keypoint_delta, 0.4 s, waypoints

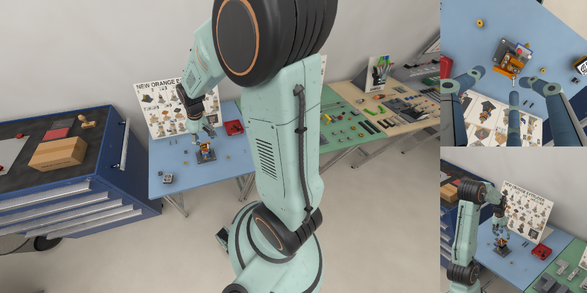R -96 541 423, 0 100 1, -97 0 -26, 48, tips 0 -60 147, 17 9 147, -14 9 147. Base. Camera 678, 0 82 58, 100 0 0

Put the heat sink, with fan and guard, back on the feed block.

R506479494506499475493499525t500500500i501500501m500500500 B500500500
